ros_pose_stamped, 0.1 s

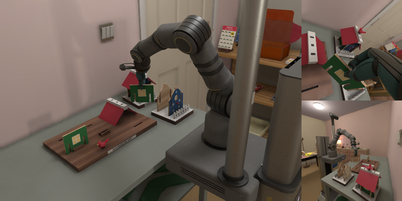R 482 -32 196, 0 1 -100, 63 -78 0, 1, tips 13 33 105, 18 47 105, 3 46 103. Base. Camera -310 777 688, 60 -66 -45, -75 -66 -3
pose: {position: {x: 0.4821, y: -0.0322, z: 0.1962}, orientation: {x: -0.943, y: -0.334, z: -0.002, w: 0.002}}
gripper: {position: 0.0009}
thumb: {thumb_x: 0.0130, thumb_y: 0.0331, thumb_z: 0.1047}
index: {index_x: 0.0180, index_y: 0.0469, index_z: 0.1046}
middle: {middle_x: 0.0033, middle_y: 0.0462, middle_z: 0.1033}
base: {forward: 0.0000, left: 0.0000, turn_left: 0.000}

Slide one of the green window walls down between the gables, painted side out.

pose: {position: {x: 0.4685, y: -0.0845, z: 0.2131}, orientation: {x: -0.974, y: -0.225, z: 0.002, w: 0.002}}
gripper: {position: 0.0001}
thumb: {thumb_x: 0.0127, thumb_y: 0.0489, thumb_z: 0.0988}
index: {index_x: 0.0177, index_y: 0.0395, index_z: 0.1017}
middle: {middle_x: 0.0039, middle_y: 0.0390, middle_z: 0.0996}
base: {forward: -0.0001, left: -0.0001, turn_left: 0.000}
